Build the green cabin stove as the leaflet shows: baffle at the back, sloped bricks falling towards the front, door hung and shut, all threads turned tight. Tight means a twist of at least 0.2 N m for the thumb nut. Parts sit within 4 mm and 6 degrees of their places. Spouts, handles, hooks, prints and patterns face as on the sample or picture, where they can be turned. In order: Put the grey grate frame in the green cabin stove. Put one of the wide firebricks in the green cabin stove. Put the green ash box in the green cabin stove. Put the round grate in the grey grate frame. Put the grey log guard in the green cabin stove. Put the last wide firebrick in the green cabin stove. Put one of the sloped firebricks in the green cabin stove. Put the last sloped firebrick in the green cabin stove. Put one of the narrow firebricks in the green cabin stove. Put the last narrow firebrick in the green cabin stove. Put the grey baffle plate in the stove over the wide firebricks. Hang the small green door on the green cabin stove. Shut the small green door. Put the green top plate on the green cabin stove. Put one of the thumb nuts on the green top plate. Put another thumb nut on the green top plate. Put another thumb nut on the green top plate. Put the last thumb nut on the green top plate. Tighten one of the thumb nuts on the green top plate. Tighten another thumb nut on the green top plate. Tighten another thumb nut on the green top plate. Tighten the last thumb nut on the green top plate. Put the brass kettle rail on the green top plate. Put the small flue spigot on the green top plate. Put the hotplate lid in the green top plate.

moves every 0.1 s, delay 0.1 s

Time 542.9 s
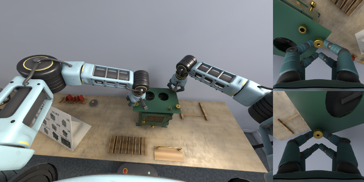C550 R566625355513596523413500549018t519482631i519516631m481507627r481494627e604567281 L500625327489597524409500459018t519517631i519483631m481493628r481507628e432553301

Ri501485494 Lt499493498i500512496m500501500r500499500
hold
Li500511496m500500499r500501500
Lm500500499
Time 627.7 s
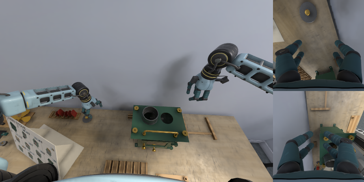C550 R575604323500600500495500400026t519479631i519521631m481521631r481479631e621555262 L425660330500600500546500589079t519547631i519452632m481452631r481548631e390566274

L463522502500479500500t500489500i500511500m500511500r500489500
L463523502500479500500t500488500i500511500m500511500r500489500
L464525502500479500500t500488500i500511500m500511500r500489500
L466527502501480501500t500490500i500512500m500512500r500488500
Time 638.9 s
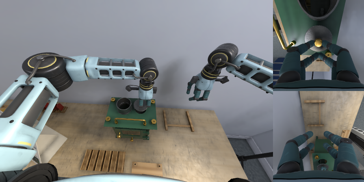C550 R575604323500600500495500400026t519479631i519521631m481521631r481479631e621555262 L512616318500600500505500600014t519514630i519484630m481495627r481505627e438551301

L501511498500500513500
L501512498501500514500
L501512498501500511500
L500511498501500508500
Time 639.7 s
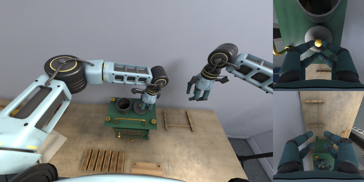C550 R574604323500600500495500400026t519479631i519521631m481521631r481479631e621555262 L513624318481598500505501600014t519514630i519484630m481495627r481505627e450553301

L503499498
L504498498500500499500
L501498498500500496500
L498499499500500492500
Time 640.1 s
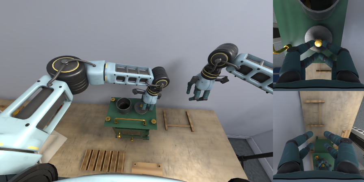C550 R574604323500600500495500400026t519479631i519521631m481521631r481479631e621555262 L514624318481598500505501600014t519514630i519484630m481495627r481505627e451554301

L495501499499500489500
L494501499499500487500
L495502499499500490500
L495502499500500493500
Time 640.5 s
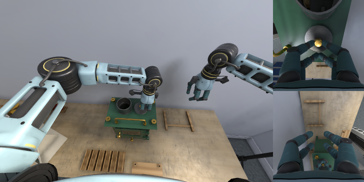C550 R575604323500600500495500400026t519479631i519521631m481521631r481479631e621555262 L513625318492600500505501600014t519514630i519484630m481495627r481505627e444555302

L497501499500500497500
Li499532481
hold
hold
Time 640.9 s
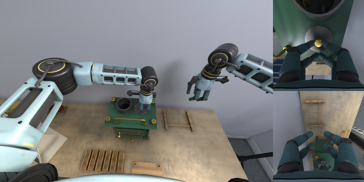C550 R575604323500600500495500400026t519479631i519521631m481521631r481479631e621555262 L512625318498600499505501600014t519514630i519484630m481495627r481505627e440556302

L499499499
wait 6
Lm500518488r500482488
Lt500483493i500531482m500517489r500483489
Lt500492497i500516493m500507495r500493495
Lt500501500i500499500m500497500r500503500
Lt500502500i500498500m500494500r500505500
Lt500504500i500496500m500493501r500507501
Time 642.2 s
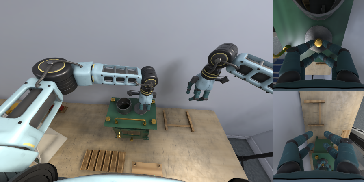C550 R575604323500600500495500400026t519479631i519521631m481521631r481479631e621555262 L513625318498600499505501600017t519516630i519483631m481493627r481507627e440556302

Lt500507500i500493500m500487502r500512502
Lt500508500i500493500m500487503r500513503
Lt500504501i500496500m500488503r500511503
Lr500507502
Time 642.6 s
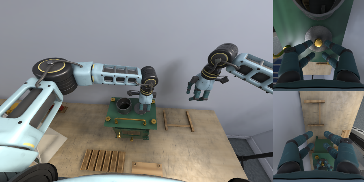C550 R575604323500600500495500400026t519479631i519521631m481521631r481479631e621555262 L513625318498600499505501600031t519524630i519477631m481481629r481519629e440556302

L498496499
L498489499m500498501r500502501
L498477499
L498464499
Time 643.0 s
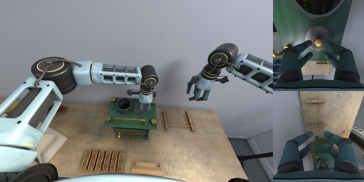C550 R575604323500600500495500400026t519479631i519521631m481521631r481479631e621555262 L512623318498600499505501600031t519524631i519476631m481476631r481524631e440555302

L488458500
L472459503t500501500m500501500
L454469506
L441481508500500499500
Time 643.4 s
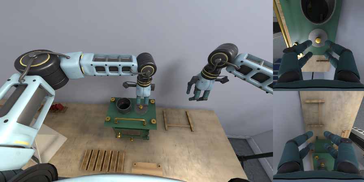C550 R574604323500600500495500400026t519479631i519521631m481521631r481479631e621555262 L507610319498600500505500600032t519524631i519476631m481476631r481524631e435549301

L433490509
L431495509
L431497509
L431497510
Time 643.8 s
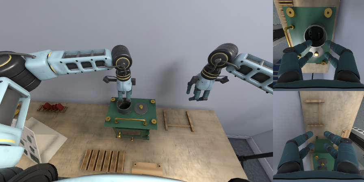C550 R575604323500600500495500400026t519479631i519521631m481521631r481479631e621555262 L486606322500600500505500600032t519524631i519476631m481476631r481524631e417547295

L431497510
L431497510500500500500
L432497509
L433497509e467502468
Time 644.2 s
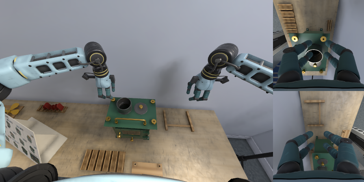C550 R575604323500600500495500400026t519479631i519521631m481521631r481479631e621555262 L465605326500600500505500600032t519524631i519476631m481476631r481524631e400549285

L440498508e474501472
L451498506e481499477
L467499504e489501486
hold
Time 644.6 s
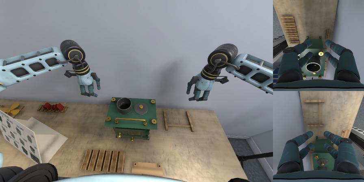C550 R575604323500600500495500400026t519479631i519521631m481521631r481479631e622555262 L445604329501600500505500600032t519524631i519476631m481476631r481524631e390550274

L494499500
hold
hold
hold
hold
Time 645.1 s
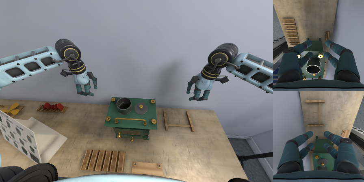C550 R575604323500600500495500400026t519479631i519521631m481521631r481479631e621555262 L440604329500600500505500600032t519524631i519476631m481476631r481524631e388550272

hold
hold
hold
L501499499
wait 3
L500500499
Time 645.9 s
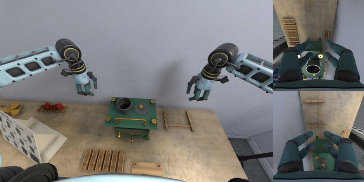C550 R575604323500600500495500400026t519479631i519521631m481521631r481479631e621555262 L440604329500600500505500600032t519524631i519476631m481476631r481524631e388550273

hold
hold
hold
hold
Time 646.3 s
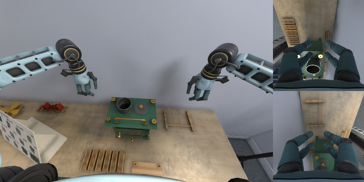C550 R575604323500600500495500400026t519479631i519521631m481521631r481479631e621555262 L440604329500600500505500600032t519524631i519476631m481476631r481524631e388550273

hold
hold
hold
hold
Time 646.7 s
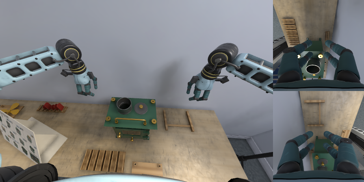C550 R575604323500600500495500400026t519479631i519521631m481521631r481479631e621555262 L440604329500600500505500600032t519524631i519476631m481476631r481524631e388550273

done
